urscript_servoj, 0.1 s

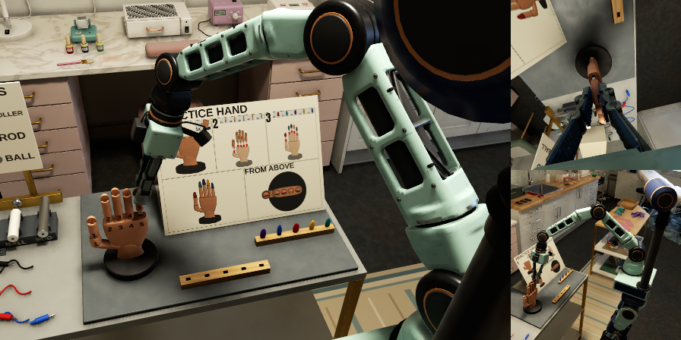R joints -18 45 16 80 7 47 -65, 539 369 218, 0 32 -95, -100 0 0, 14. Torso joints 439. Base. Camera -247 390 901, 74 -25 -63, -28 -96 5
servoj([-0.3198, 0.7790, 0.2838, 1.4039, 0.1217, 0.8242, -1.1392])
rq_move(229)
set_torso([0.439])
set_base([0.000, 0.000, 0.0000])

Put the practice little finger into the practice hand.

servoj([-0.3166, 0.7905, 0.2852, 1.4166, 0.1209, 0.8004, -1.1455])
rq_move(255)
